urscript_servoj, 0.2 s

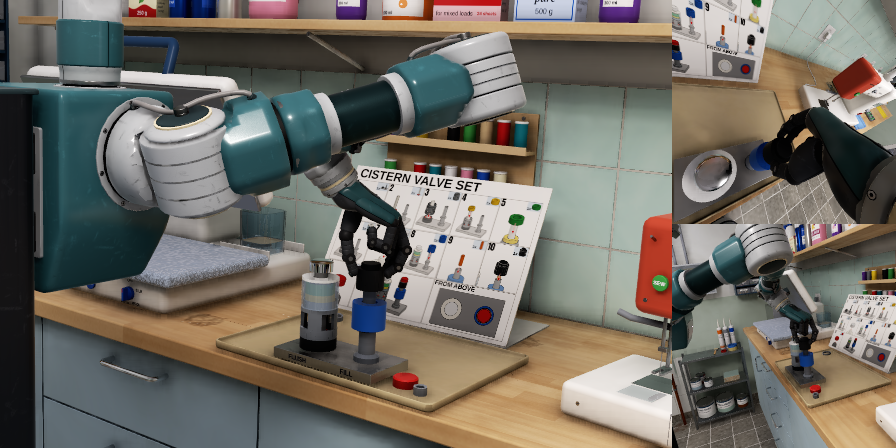R joints 112 35 -113 122 -111 94 -51, 487 -104 169, 2 2 -100, 74 -68 0, 35, tips 15 22 124, 24 71 125, 6 72 125, -10 40 60, -21 39 54. Torso joints 759. Base. Camera -618 -880 469, 78 60 -17, 61 -79 4
servoj([1.9477, 0.6126, -1.9736, 2.1318, -1.9346, 1.6417, -0.8924])
rq_move(162)
set_thumb([0.015, 0.022, 0.124])
set_index([0.024, 0.071, 0.125])
set_middle([0.006, 0.072, 0.125])
set_ring([-0.010, 0.040, 0.060])
set_little([-0.021, 0.039, 0.054])
set_torso([0.759])
set_base([0.000, 0.000, 0.0000])

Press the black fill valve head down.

servoj([1.9486, 0.4689, -1.9962, 1.9482, -1.6709, 1.7885, -0.5161])
rq_move(202)
set_thumb([0.016, 0.037, 0.121])
set_index([0.023, 0.065, 0.124])
set_middle([0.006, 0.064, 0.123])
set_ring([-0.010, 0.041, 0.057])
set_little([-0.021, 0.040, 0.052])
set_base([0.000, 0.000, -0.0001])
